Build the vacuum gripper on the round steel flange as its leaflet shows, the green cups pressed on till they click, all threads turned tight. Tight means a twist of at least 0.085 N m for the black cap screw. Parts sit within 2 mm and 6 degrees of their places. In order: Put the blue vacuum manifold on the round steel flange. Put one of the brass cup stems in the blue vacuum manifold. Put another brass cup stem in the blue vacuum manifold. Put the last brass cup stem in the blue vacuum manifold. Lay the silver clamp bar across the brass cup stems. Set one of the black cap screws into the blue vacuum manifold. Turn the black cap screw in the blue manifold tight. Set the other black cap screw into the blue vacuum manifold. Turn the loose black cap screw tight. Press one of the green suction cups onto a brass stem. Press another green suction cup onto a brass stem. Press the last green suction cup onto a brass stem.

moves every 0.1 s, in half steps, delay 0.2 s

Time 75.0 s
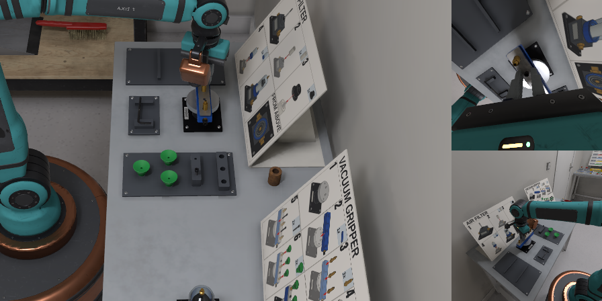C548 R510821596499600500599501485017

R498498500500360498500
R498498499501360498500
R498498499500360500500
R499498499500360500500
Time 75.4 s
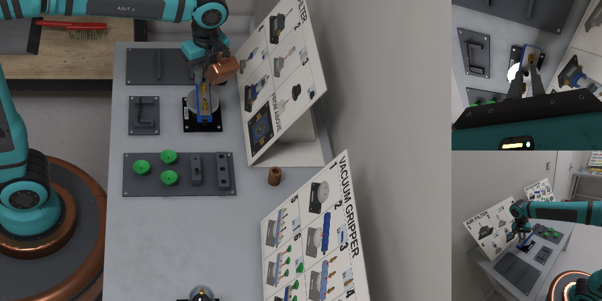C548 R510822596500600500573500568017

R497498500500358500500
R498498501502358499500
R498498500502360500500
R498498500502360500500
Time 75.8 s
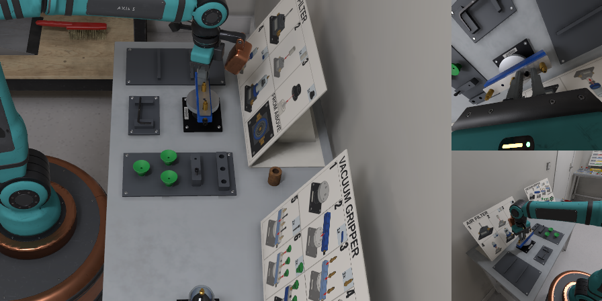C548 R510822596500600499511501599017

R498498500500360500500
R498498499500360500500
R498498499500360500500
R499498499500360500500
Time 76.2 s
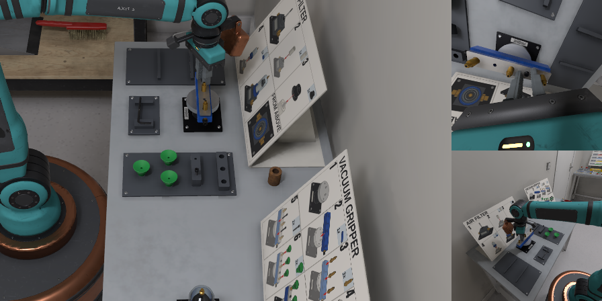C548 R510822596500600500436500577017

R499498498502360499500
R497498499502360499500
R498498500500360500500
R498498500500358500500
